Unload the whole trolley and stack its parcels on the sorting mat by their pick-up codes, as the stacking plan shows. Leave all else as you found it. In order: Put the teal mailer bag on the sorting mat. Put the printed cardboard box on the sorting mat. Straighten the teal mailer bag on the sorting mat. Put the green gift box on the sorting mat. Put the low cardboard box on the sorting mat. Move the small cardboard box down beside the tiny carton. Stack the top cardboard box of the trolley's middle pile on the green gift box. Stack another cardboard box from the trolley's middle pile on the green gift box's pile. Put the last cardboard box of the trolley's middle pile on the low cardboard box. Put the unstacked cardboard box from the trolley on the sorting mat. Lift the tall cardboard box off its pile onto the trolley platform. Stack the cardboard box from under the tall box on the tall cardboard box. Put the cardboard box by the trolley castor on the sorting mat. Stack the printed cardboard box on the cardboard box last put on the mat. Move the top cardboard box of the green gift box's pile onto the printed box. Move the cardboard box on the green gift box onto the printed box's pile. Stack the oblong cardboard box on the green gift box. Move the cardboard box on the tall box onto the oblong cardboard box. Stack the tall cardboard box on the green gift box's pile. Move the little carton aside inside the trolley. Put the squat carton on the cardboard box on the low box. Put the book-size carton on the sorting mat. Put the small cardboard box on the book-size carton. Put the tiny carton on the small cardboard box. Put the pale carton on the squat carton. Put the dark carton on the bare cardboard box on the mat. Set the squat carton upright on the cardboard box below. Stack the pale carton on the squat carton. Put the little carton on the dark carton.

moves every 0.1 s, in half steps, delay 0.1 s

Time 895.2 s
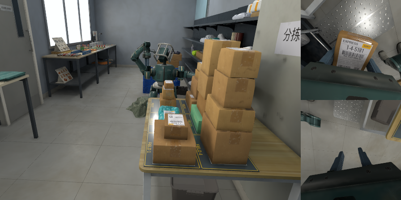C520 R490590761503598482539482410044e454576825 L624689750500600500431499572080e661628814

L484398473500478500500e478462476
L487402472500480500500e475460474
L487400472500478500500e473458478
L488402474500478500500
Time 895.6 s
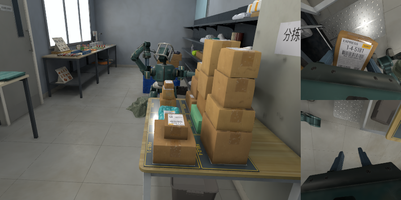C520 R490590761503598482539482410044e454575825 L622669744499600500421499562080e657622810

L486400473500478500500
L486402473500480500500
L486400473499478497500
L486400473499478497500
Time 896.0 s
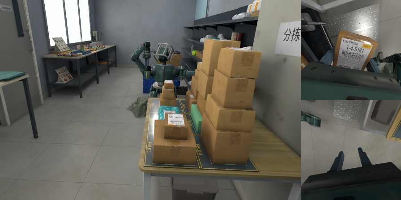C520 R490590761503598482539482410044e454576825 L619645738499600501411499546080e646611803

L487404476500480500500e442446479
L490416480500482500500e442448483
L491432482498484499500
L494452486500490500500
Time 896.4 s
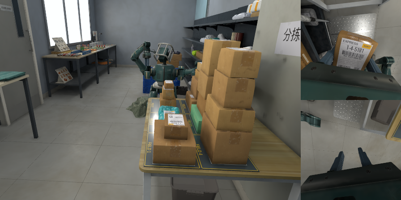C520 R490590761503598482539482410044e454575825 L616627734500600501406499534080e636602799

L497472492500494500500
L499488497
hold
hold
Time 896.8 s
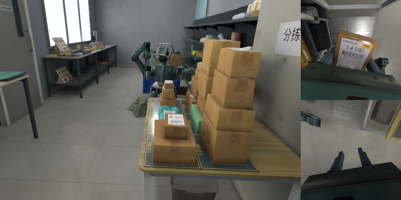C520 R490590761503598482539482410044e454575825 L615620732500600500404500528080e629598798

hold
R500498500 L500498500
R500488500e500490500 L500488500e499488502
R500476500e500476500 L500474500e499474502
R499464502e500464500 L500462500e500462500
